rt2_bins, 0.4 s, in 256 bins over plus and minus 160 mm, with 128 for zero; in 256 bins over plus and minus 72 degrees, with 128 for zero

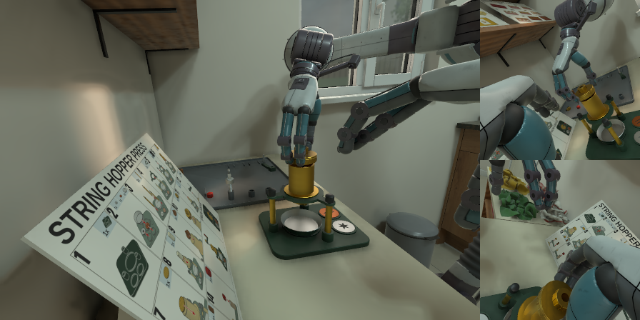R 596 -29 206, 1 0 -100, 59 81 0, 61, tips 21 17 153, 33 98 154, 9 98 154. L 536 192 234, 26 -36 -90, -51 73 -45, 119, tips 21 14 152, 30 -130 154, 6 -130 154. Base. Camera 742 435 344, -1 -95 -30, -100 4 -7

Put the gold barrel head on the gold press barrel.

0 127 128 125 128 127 128 157 128 128 128 128 128 128 128 128 128 128 128 128 128 128 128 0 128 128 128 128 128 128 128 128 128 128 128 128
